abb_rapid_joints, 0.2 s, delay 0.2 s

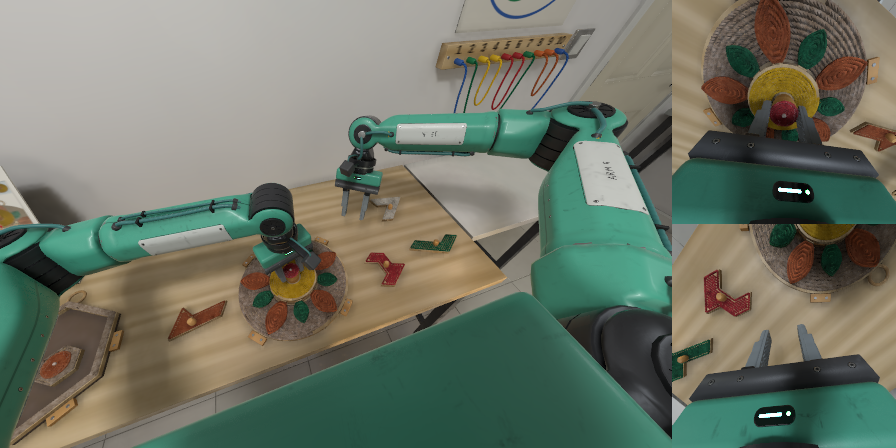R joints 98 50 -103 105 -67 82 -92, 520 -213 898, -28 21 -94, 59 81 0, 40. L joints 79 18 -87 117 81 -95 116, 420 -13 862, 0 0 -100, -30 95 0, 38. Torso joints 555. Base. Camera 129 -27 1343, 62 -22 -75, -33 -94 0
T_ROB_R: MoveAbsJ [97.6,49.5,-102.8,104.5,-66.7,81.9,-92.4], vmax, fine, tool0;
T_ROB_R: g_MoveTo 39.6;
T_ROB_L: MoveAbsJ [79.4,18.2,-86.5,117.0,81.1,-94.6,115.6], vmax, fine, tool0;
T_ROB_L: g_MoveTo 37.7;
Set_torso [554.6];
Set_base [0.0,0.0,0.0];

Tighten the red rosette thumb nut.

T_ROB_L: MoveAbsJ [81.8,18.4,-88.8,117.1,82.5,-92.0,64.5], vmax, fine, tool0;
T_ROB_L: g_MoveTo 19.7;
